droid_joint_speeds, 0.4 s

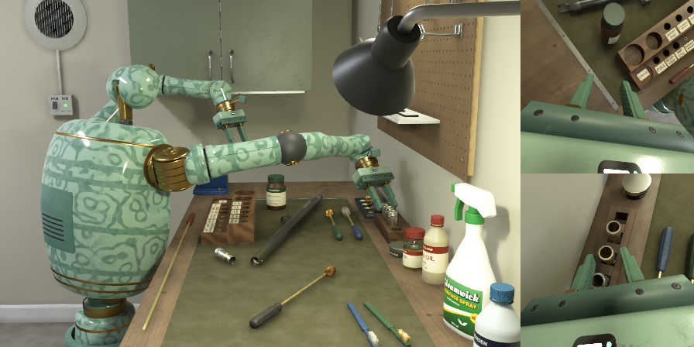R joints 115 39 -123 42 -148 121 -112, 587 -589 975, -26 -66 -71, -93 36 1, 41. L joints 142 13 -121 75 -45 74 107, 550 -23 1104, -2 -50 -86, -100 7 -2, 44. Torso joints 234. Base. Camera -792 -1411 1397, 71 68 -20, 69 -72 -1

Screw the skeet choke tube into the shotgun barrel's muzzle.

[-0.07, 0.04, 0.03, -0.03, 0.02, -0.10, 0.04, 0.63, 0.00, 0.00, 0.00, -0.01, 0.00, 0.00, 0.00, 0.60, 0.000, 0.000, 0.000, 0.000]
